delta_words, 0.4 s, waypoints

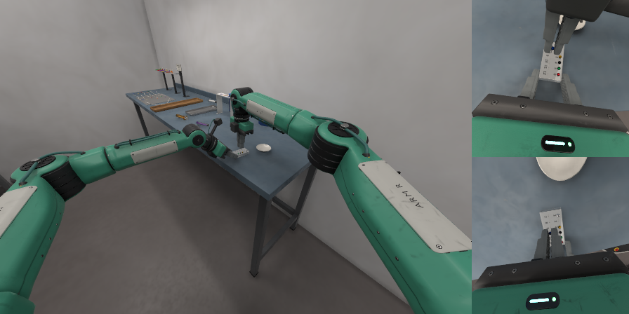R 22 359 624, -1 100 1, 55 2 -84, 5. L -16 389 594, 64 64 42, 55 0 -84, 39. Camera 1265, 0 56 83, 100 0 0

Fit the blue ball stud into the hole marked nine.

R down 6 tipaway 0 open 1 L right 0 tipaway 0 close 8
